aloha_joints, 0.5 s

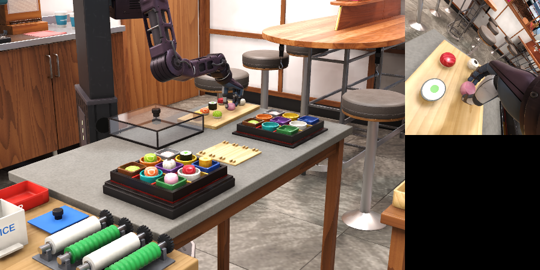R joints -5 29 -29 109 14 -53 15, 381 -121 37, 0 0 -100, 93 37 0, 30, tips 13 17 105, 20 60 105, 5 60 105, -8 34 56, -18 33 50. Torso joints 830. Base. Camera -461 -1998 607, 34 88 -32, 93 -36 -1
[-0.079, 0.515, -0.500, 1.895, 0.249, -0.931, 0.254, 0.37, 0.013, 0.017, 0.105, 0.020, 0.060, 0.105, 0.005, 0.060, 0.105, -0.008, 0.034, 0.056, -0.018, 0.033, 0.050, 0.830, 0.000, 0.000, 0.000]

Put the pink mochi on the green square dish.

[-0.079, 0.515, -0.500, 1.894, 0.250, -0.931, 0.254, 0.17, 0.013, 0.024, 0.104, 0.020, 0.057, 0.105, 0.005, 0.056, 0.105, -0.008, 0.034, 0.053, -0.018, 0.033, 0.048, 0.830, 0.000, 0.000, 0.000]
